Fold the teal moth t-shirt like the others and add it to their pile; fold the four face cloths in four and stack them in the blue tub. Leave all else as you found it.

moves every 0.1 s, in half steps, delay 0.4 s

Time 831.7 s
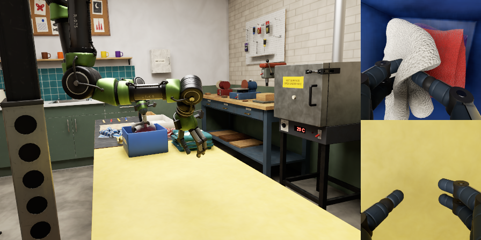C510 R508569482523597508566490425047t500468646i512531647m488531647e421504466 L446572623506597523532520407007t500496641i512472646m488472646e377504565

L503512482
L503510482
L503510485
L502506487
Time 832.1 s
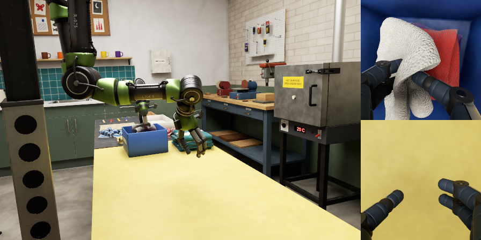C510 R508569482523597508566490425047t500468646i512531647m488531647e421504466 L448573620506597523531520407007t500496641i512472646m488472646e377504565

L501504491
hold
L499500497
hold
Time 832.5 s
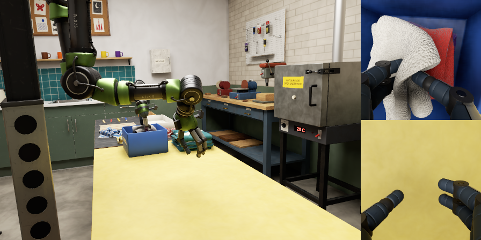C510 R508569482523597508566490425047t500468646i512531647m488531647e421504466 L448575617506597523532520407007t500496641i512472646m488472646e376504564

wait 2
L499500497
L499500494497500501500
L500500493496502499500
L500498493492502497500t500483489
L500498493492502497500
L500500493492502497500
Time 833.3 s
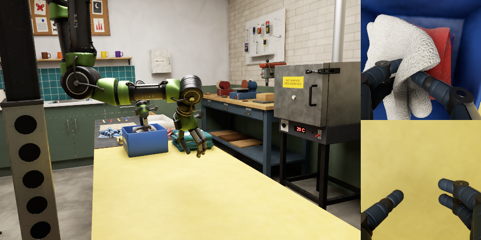C510 R508569482523597508566490425047t500468646i512531647m488531647e421504466 L449576616506597523532520407007t500496641i512472646m488472646e376504564

L500500493
L499500494496500499500
hold
hold
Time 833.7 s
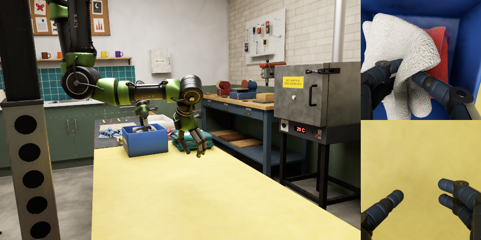C510 R508569482523597508566490425047t500468646i512531647m488531647e421504466 L449576615507598519531516406007t500496641i512472646m488472646e376504564

hold
hold
L498498499498500499500t500484489i500521494
L499496497497502498500t500496496i500515496m500512497
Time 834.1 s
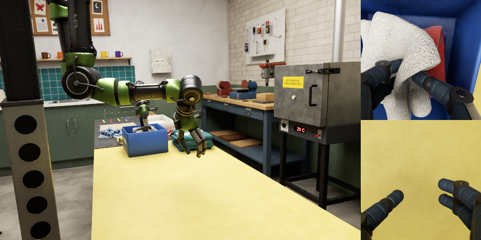C510 R508569482523597508566490425047t500468646i512531647m488531647e421504466 L449576614508598517531513406007t500496641i512472646m488472646e376504564

L499496497494502498500t500518503i500506499m500504500
L499496497494502498500t500529504i500499500m500499501
L498496499494500498500t500528503m500497501
L498496499t500526501i500495501
L498496499494500498500t500511500i500498500
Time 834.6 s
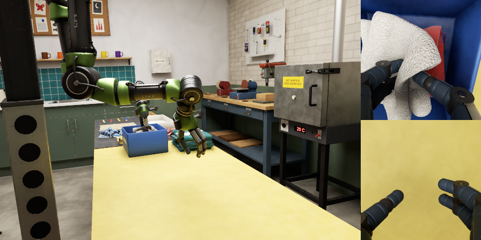C510 R508569482523597508566490425047t500468646i512531647m488531647e421504466 L449576614508599515531512406010t500501642i512474646m488474646e377504564

L499496497t500503500i500499500
L499496497494502498500
L498496499
L498496499497500498500
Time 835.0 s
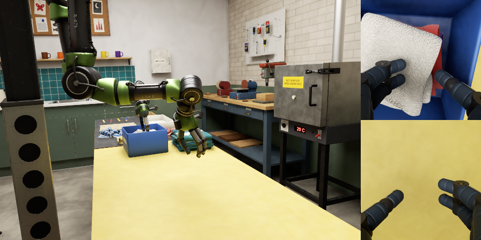C510 R508569482523597508566490425047t500468646i512531647m488531647e421504466 L449576614509599512531509405042t500531645i512471647m488471647e377504565

hold
L498498499498500499500
hold
hold
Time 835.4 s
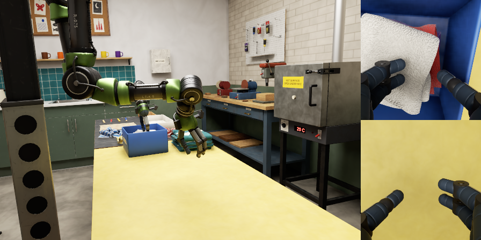C510 R508569482523597508566490425047t500468646i512531647m488531647e421504466 L450575613510599509530506405043t500531645i512471646m488471647e378504566

hold
hold
hold
hold
hold
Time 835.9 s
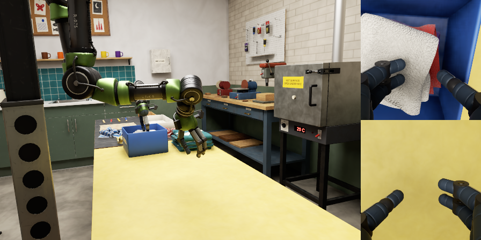C510 R508569482523597508566490425047t500468646i512531647m488531647e421504466 L450575613510599508530505405042t500530645i512471646m488471647e378504566

hold
L498488499t500507500i500493500m500493500
L498474499501498498500
L497456498501494496500
L496444495501492496500
L496438492501492496500
L496440485499492494500
L496446471499492494500
L497454459499490494500
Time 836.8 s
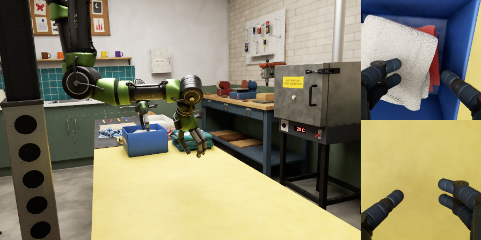C510 R508569482523597508566490425047t500468646i512531647m488531647e421504466 L449572613511599509531505405054t500536645i512465646m488465647e377504565

L494460449498490496500
L494466445496490495500
L492474441497490498500
L492482438497492498500
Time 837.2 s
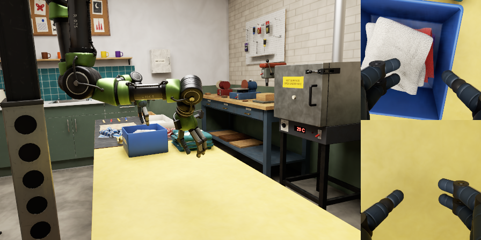C510 R508569482523597508566490425047t500468646i512531647m488531647e421504466 L449562611514599509536503407056t500537645i512465646m488464647e374504562

L490488437497494501500
L490492437496494502500
L488496436496494502500
L488498436496494502500
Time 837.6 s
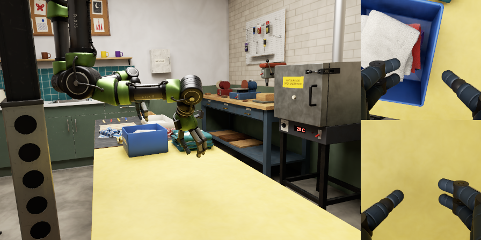C510 R508569482523597508566490425047t500468646i512531647m488531647e421504466 L449556602515598509542501409056t500537645i512465646m488464647e368504556

L489498434
L489498434496496502500
L488498436496494499500
L488500436494494501500
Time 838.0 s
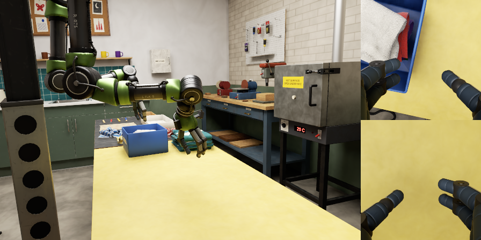C510 R508569482523597508566490425047t500468646i512531647m488531647e421504466 L447554590514599507546500411056t500537645i512465646m488464647e359503552

L488500436
L488500436496496502500
L488500436496496502500
L488498436496494502500
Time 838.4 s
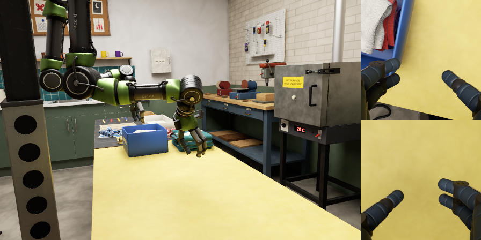C510 R508569482523597508566490425047t500468646i512531647m488531647e421504466 L445554579513599506548499413056t500537645i512465646m488464647e353501551

L491498440
L490500447497496501500
L492500458497496501500
L494498469
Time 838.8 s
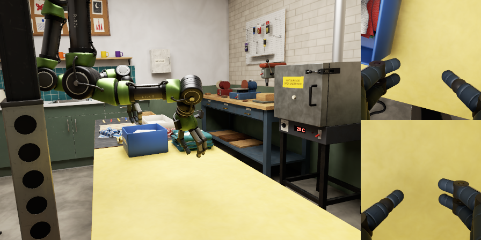C510 R508569482523597508566490425047t500468646i512531647m488531647e421504466 L444554570511599505550498414056t500537645i512465646m488464647e348500552

L495498482
hold
hold
L498500499
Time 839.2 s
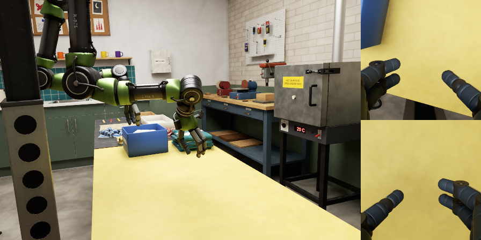C510 R508569482523597508566490425047t500468646i512531647m488531647e421504466 L443554560510599503553497415056t500537645i512465646m488464647e343499555

hold
hold
hold
hold
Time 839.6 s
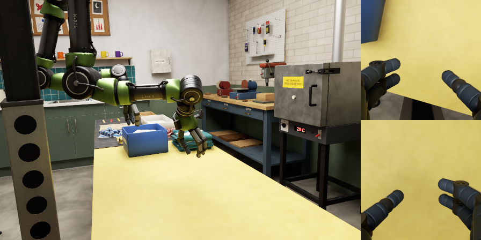C510 R508569482523597508566490425047t500468646i512531647m488531647e421504466 L442554558510599503553497415056t500537645i512465646m488464647e342499555

hold
hold
hold
hold
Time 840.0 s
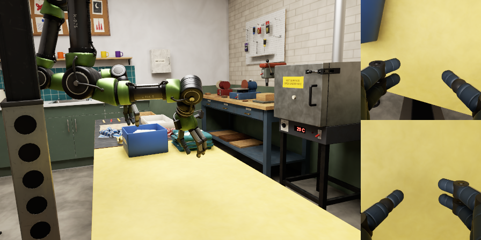C510 R508569482523597508566490425047t500468646i512531647m488531647e421504466 L442554558510599503553497415056t500537645i512465646m488464647e342499555

hold
hold
hold
hold
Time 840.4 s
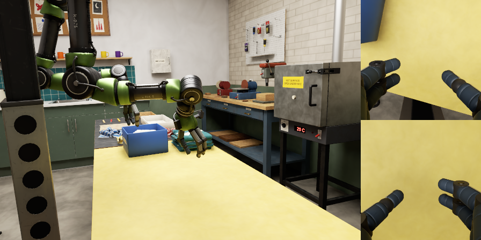C510 R508569482523597508566490425047t500468646i512531647m488531647e421504466 L442554558510599503553497415056t500537645i512465646m488464647e342499555

done
